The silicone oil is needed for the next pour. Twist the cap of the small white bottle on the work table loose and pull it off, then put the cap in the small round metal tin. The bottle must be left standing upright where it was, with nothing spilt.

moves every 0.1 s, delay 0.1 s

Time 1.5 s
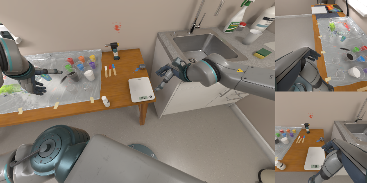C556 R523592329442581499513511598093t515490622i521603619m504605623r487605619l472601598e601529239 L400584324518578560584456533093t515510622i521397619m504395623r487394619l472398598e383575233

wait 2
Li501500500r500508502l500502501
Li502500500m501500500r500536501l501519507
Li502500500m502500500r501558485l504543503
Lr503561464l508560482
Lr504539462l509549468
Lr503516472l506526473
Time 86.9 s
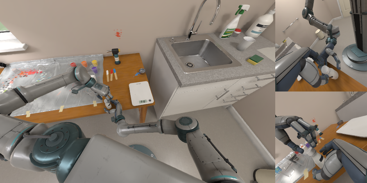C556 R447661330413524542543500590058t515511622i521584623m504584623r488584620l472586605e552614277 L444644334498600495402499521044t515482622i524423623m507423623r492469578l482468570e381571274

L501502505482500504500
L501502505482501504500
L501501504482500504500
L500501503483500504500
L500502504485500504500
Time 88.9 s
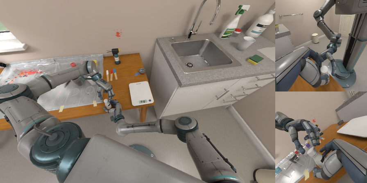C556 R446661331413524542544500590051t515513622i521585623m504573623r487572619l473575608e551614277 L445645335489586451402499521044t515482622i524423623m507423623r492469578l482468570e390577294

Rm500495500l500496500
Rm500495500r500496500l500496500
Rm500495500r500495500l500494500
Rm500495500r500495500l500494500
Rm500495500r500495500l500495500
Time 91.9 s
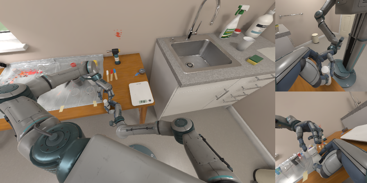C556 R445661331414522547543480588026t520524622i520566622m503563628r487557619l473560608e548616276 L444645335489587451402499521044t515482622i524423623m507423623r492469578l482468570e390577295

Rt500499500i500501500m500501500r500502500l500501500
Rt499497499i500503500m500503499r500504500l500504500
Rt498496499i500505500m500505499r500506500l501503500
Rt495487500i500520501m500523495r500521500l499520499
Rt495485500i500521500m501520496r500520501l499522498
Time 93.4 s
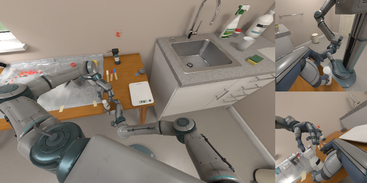C556 R449661329415525546544484589070t515505622i521590623m504590623r487590620l472590604e552615276 L445645334489586451402500521044t515482622i524423623m507423623r492469578l482468570e390577294

R515496493489500501500
R513497494490500501500
R510498496492500500500
R507499497495500500500
hold
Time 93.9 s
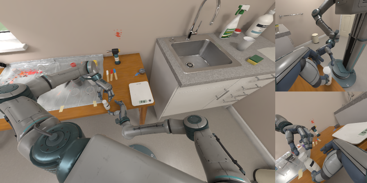C556 R456660326415531542544500590070t515505622i521590623m504590623r487590620l472590604e561611278 L444645335489586451402499521044t515482622i524423623m507423623r492469578l482468570e390577294

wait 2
R500500500
Rt500496500i501504499m501503500r500495500l500499500
Rt500491500i502509498m501508500r500473495l501485503
Rt500487500i503512497m502512500r502455481l504464497
Rt500489500i502510497m502512500r503452466l508450480
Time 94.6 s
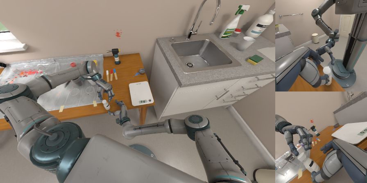C556 R456660326415531542544500590081t515499622i522596621m505595623r488574618l473582606e562610278 L444645335489586451402499521044t515482622i524423623m507423623r492469578l482468570e390577294

Rt500493500r501469469l508459466
Rr501486479l505479473
Rr501496493l502495486
Rr501499497l502498496
R498500500t500512500i500489503m500489500r501498495l502498496
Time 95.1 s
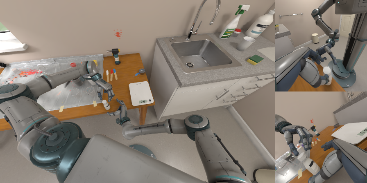C556 R456660326415531542544500590093t515490622i524604619m506605623r490533583l481534575e562611278 L444645335489586451402499521044t515482622i524423623m507423623r492469578l482468570e390577294

R495501501
R490502502t500511500i500490503m500489500r500499496
R486503503t500511500i500492502m500489500
R484503504t500511500i500484501m500489500e486506499
R484502504t500510500i500488501m500489500e486506498
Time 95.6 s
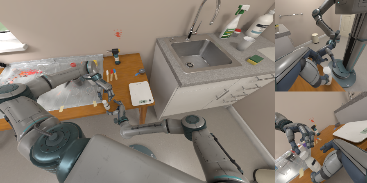C556 R451661327415531542544500590069t515506622i524590623m506589623r491531579l482532571e556612278 L444645335489586451402499521044t515482622i524423623m507423623r492469578l482468570e390577294

R486502504t500507500i500490500
R488502504t500505500i500499500m500494500
R490501504t500505500i500499500
R493500503t500496500i500501500l500501500
R495500501t500501499i500496500m500495499r500499498l501500498
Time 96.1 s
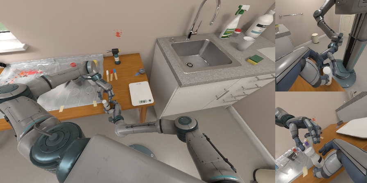C556 R444662330415531542544500590047t515517622i524579623m506578623r491531578l482532571e550613277 L444645335489586451402499521044t515482622i524423623m507423623r492469578l482468570e390577294

Rt500502500i500499500m500499500r500500499l500501500
R500500500i500499500
Rt500506499i500500499m500495499r500500499l501500500
Rt500503500i500492500m500495500r500500501l501500501
Rt500504500i500494500m500494500r500500501
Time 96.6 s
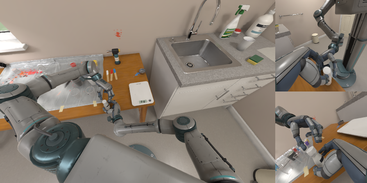C556 R444662330415531542544500590041t515519622i524577623m506574623r491531578l482532570e549614277 L444645335489586451402499521044t515482622i524423623m507423623r492469578l482468570e390577294

Rt500503500m500496500r500500501
Rt500504500i500493500m500495500r500500499
Rt500504500m500495500
Rt500499500i500492500m500500499
Rt500504499i500496499m500498499
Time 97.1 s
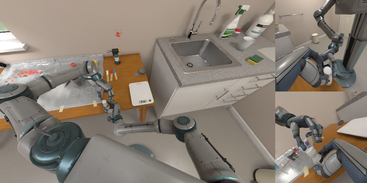C556 R444662330415531542544500590032t515521623i524567623m506568623r491531578l482532571e549614277 L444645335489586451402499521044t515482622i524423623m507423623r492469578l482468570e390577294

Rt500511497i499495499m500496498r500499497l501500498
Rt501518495i499493498m500493498r500499496l501499496
Rt501518495i499492498m500492498r500499496l502499496
R500501500i499491498r500499496l502499496
Rr500499496l502500496
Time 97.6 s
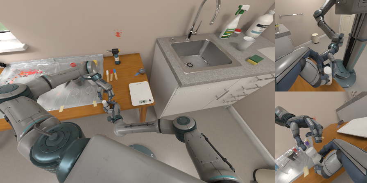C556 R444662330415531542544500590029t515523622i524566623m507568623r492530575l483531567e549614277 L444645335489586451402499521044t515482622i524423623m507423623r492469578l482468570e390577294

R500501500r500499496l501499496
Rr500499496l501499496
Rr500499496l501499496
hold
Rt502521494i498488497m499490496r500499496l500501498 Lt500499500i500501500
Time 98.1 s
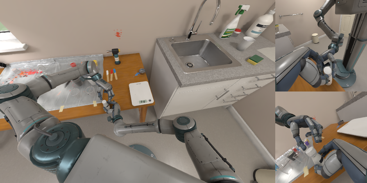C556 R444662330415531542544500590029t515523622i524566623m507568623r492529570l484530560e549614277 L444645335489586451402499521044t515482622i524423623m507423623r492469578l482468570e390577294

R500501500t504533487i497481495m499483493 L499501499m500501500
R500502500t505542480i496476493m498478490r500500497 L497502497
Rt505543479i496476492r500500497l500501499 L496504495
R500503500i497475492m499478490r500500497 L496505494
R500504500r500500497 L496506496
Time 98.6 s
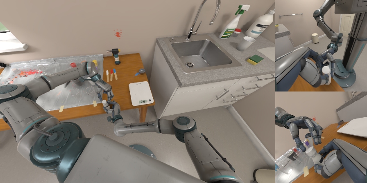C556 R443662330415531542544499590028t515524622i523566623m504567623r492528566l483531558e549614277 L443646333489586451402499521042t515481622i524424623m507424623r492469578l482468570e389577293

R500504500 L497507498
L499506500
L500504500
hold
hold
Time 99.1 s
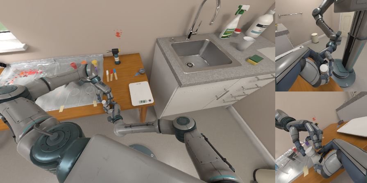C556 R443663330415531542544500590027t517523622i528564623m508567622r492528565l483531557e549614277 L442649332489586451402499521042t515481622i524424623m507424623r492469578l482468570e389577293

hold
L499500500t500498499i500502500
L498501500t500493499i500504500m500503500r500501498l501500499
L498501500t500495500i500506500m500504500r499500500l500500501
Rt505543478i492476491r500501498 Li500506500m500504500l500500501
